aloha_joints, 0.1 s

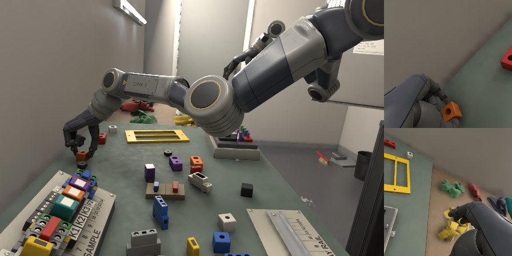R joints 93 52 -60 122 60 -95 7, 382 -371 1074, 0 0 -100, 100 0 0, 96, tips 15 -12 123, 21 106 124, 4 106 125, -13 107 122, -28 104 102. L joints 13 54 -48 44 16 -56 37, 703 180 873, 0 0 -100, -98 -20 0, 14, tips 15 -27 124, 15 -68 125, 7 -43 74, -10 -40 66, -21 -39 60. Torso joints 648. Base. Camera 183 762 1179, 31 -91 -28, -94 -34 8
[0.229, 0.939, -0.839, 0.769, 0.276, -0.972, 0.645, 0.14, 0.015, -0.027, 0.124, 0.015, -0.068, 0.125, 0.007, -0.043, 0.074, -0.010, -0.040, 0.066, -0.021, -0.039, 0.060, 1.615, 0.915, -1.042, 2.131, 1.050, -1.656, 0.129, 1.00, 0.015, -0.012, 0.123, 0.021, 0.106, 0.124, 0.004, 0.106, 0.125, -0.013, 0.107, 0.122, -0.028, 0.104, 0.102, 0.648, 0.000, 0.000, 0.000]

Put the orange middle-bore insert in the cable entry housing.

[0.230, 0.939, -0.840, 0.777, 0.275, -0.979, 0.647, 0.00, 0.015, -0.026, 0.124, 0.015, -0.069, 0.125, 0.005, -0.043, 0.074, -0.010, -0.040, 0.065, -0.020, -0.039, 0.060, 1.616, 0.914, -1.042, 2.131, 1.050, -1.656, 0.129, 1.00, 0.015, -0.012, 0.123, 0.021, 0.106, 0.124, 0.004, 0.106, 0.125, -0.013, 0.107, 0.122, -0.028, 0.104, 0.102, 0.648, 0.000, 0.000, 0.000]
